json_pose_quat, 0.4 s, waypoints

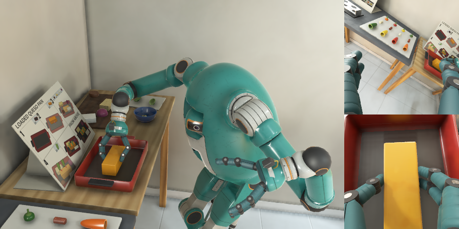R 461 -51 51, 29 50 -81, 87 -50 0, 50, tips 0 -34 145, 12 33 147, -12 33 146. L 271 476 254, 86 -35 -37, -19 -89 41, 126, tips 0 75 145, 12 -74 147, -12 -74 147. Base. Camera 699 1083 824, -35 -82 -45, -93 38 3
{"right": {"position": [0.461, -0.051, 0.051], "rotation": [0.151, -0.823, -0.479, -0.265], "gripper": 0.050, "thumb": [0.000, -0.034, 0.145], "index": [0.012, 0.033, 0.147], "middle": [-0.012, 0.033, 0.146]}, "left": {"position": [0.271, 0.476, 0.254], "rotation": [0.232, 0.827, 0.030, 0.511], "gripper": 0.126, "thumb": [0.000, 0.075, 0.145], "index": [0.012, -0.074, 0.147], "middle": [-0.012, -0.074, 0.147]}, "base": [0.000, 0.000, 0.000]}

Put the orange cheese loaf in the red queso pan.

{"right": {"position": [0.461, -0.052, 0.051], "rotation": [0.151, -0.823, -0.479, -0.264], "gripper": 0.054, "thumb": [0.000, -0.037, 0.145], "index": [0.012, 0.035, 0.147], "middle": [-0.012, 0.036, 0.147]}}
